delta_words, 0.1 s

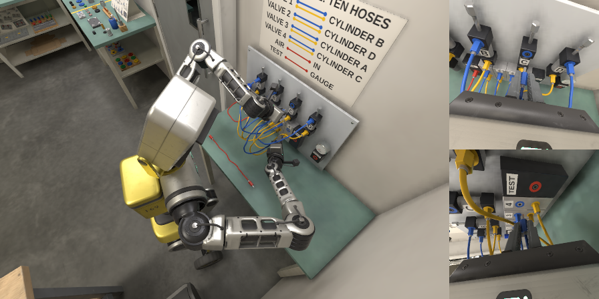R 224 844 581, 30 23 93, 21 93 -30, 14. L 208 682 616, 64 62 46, 58 0 -81, 15. Base. Camera 986, -4 84 53, 100 5 0

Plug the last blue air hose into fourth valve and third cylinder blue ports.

R right 7 away 16 tipaway 0 close 14 L right 12 up 1 away 8 tipaway 0 close 15 B500500500
